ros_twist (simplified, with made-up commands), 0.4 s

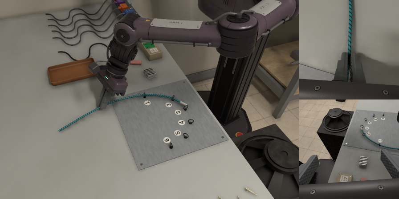R 389 -108 1065, -12 80 -58, 99 13 -3, 110. L 649 65 826, 45 1 -89, 3 -100 0, 5. Camera 854 657 1493, -38 -57 -73, -85 53 2

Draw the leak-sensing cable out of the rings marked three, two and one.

right_twist: {linear: {x: 0.007, y: -0.004, z: -0.002}, angular: {x: 0.00, y: 0.00, z: 0.00}}
right_gripper: {position: 0.110}
left_twist: {linear: {x: 0.083, y: -0.001, z: -0.011}, angular: {x: 0.01, y: -0.03, z: 0.21}}
left_gripper: {position: 0.000}
